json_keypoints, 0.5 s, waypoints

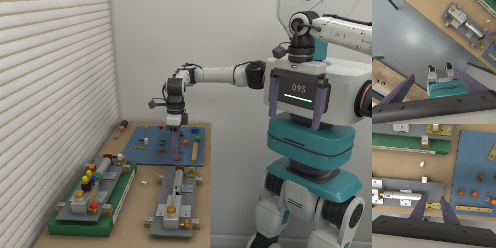R 396 -328 92, 1 0 -100, -74 -67 -1, 42. L 291 78 324, 0 0 -100, 0 -100 0, 128. Base. Camera 1098 562 664, -60 -71 -37, -76 65 0
{"right": {"points": [395.2, -328.3, 211.9, 418.8, -307.6, 92.0, 373.2, -349.0, 91.7]}, "left": {"points": [291.0, 78.0, 443.8, 290.9, 3.8, 324.0, 290.9, 151.8, 323.7]}, "base": [0.0, 0.0, 0.000]}

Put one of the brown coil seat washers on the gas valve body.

{"right": {"points": [319.7, -417.2, 172.5, 331.1, -388.5, 52.5, 307.0, -445.2, 52.5]}, "left": {"points": [290.8, 77.7, 443.6, 290.8, 3.7, 323.6, 290.8, 151.7, 323.6]}}
